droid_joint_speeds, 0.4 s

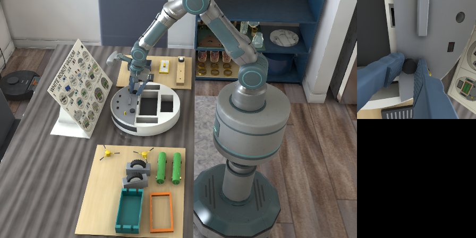R joints 12 36 110 -3 23 96, 568 -117 839, 20 -6 -98, 94 -26 21, 22. Torso joints 129. Base. Camera 337 1475 2103, 0 -74 -67, -100 -2 2

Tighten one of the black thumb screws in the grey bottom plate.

[-0.10, 0.05, -0.10, -0.58, 0.25, 2.08, 0.87, 0.000, 0.000, 0.000, 0.000]
